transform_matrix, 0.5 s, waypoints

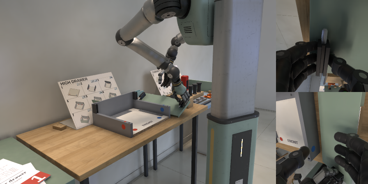R 519 8 184, -21 46 -86, 36 -79 -50, 42, tips 0 -30 145, 23 29 146, 0 29 146, -23 29 146. L 355 -46 82, 18 -41 -89, 91 41 0, 12, tips 0 15 145, 23 -14 146, 0 -14 147, -23 -14 147. Base. Camera -866 788 521, 89 -38 -24, -40 -92 -4
right matrix: 0.910 0.360 -0.206 0.519 0.415 -0.785 0.460 0.008 0.003 -0.504 -0.864 0.184; gripper: 0.042; thumb: 0.000 -0.030 0.145; index: 0.023 0.029 0.146; middle: 0.000 0.029 0.146; ring: -0.023 0.029 0.146
left matrix: -0.367 0.913 0.179 0.355 0.815 0.408 -0.411 -0.046 -0.449 -0.005 -0.894 0.082; gripper: 0.012; thumb: 0.000 0.015 0.145; index: 0.023 -0.014 0.146; middle: 0.000 -0.014 0.147; ring: -0.023 -0.014 0.147
base: 0.000 0.000 0.000

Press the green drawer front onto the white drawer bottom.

right matrix: 0.910 0.360 -0.206 0.519 0.415 -0.786 0.459 0.008 0.004 -0.503 -0.864 0.184; thumb: 0.000 -0.031 0.145; index: 0.023 0.030 0.147; middle: 0.000 0.028 0.147; ring: -0.023 0.029 0.147
left matrix: -0.277 0.913 0.300 0.342 0.620 0.408 -0.670 -0.013 -0.734 0.000 -0.679 0.104; gripper: 0.000; thumb: 0.000 -0.013 0.130; index: 0.023 0.000 0.140; middle: 0.000 0.001 0.141; ring: -0.023 0.000 0.140
